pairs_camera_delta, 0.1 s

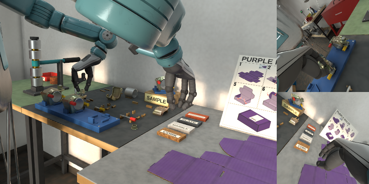R 107 35 634, -5 97 25, 81 -10 57, 17, tips 15 31 124, 21 62 126, 4 63 125. L -222 -15 916, -5 96 26, 85 -9 52, 7, tips 14 -31 124, 16 -61 126, 6 -45 62. Base. Camera 335, 6 -97 -25

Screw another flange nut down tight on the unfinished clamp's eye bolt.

R: position x=+0 y=+0 z=+0 grip=+1 thumb thumb_x=+0 thumb_y=+0 thumb_z=+0 index index_x=+0 index_y=+0 index_z=+0 middle middle_x=+0 middle_y=+1 middle_z=+0 | L: position x=+0 y=+0 z=+0 rotation rx=+0.7 ry=-19.7 rz=-5.3 grip=+3 thumb thumb_x=+1 thumb_y=+3 thumb_z=+0 index index_x=+0 index_y=-4 index_z=+0 middle middle_x=+0 middle_y=+0 middle_z=+1 | base forward=+0 left=+0 turn_left=+0.0
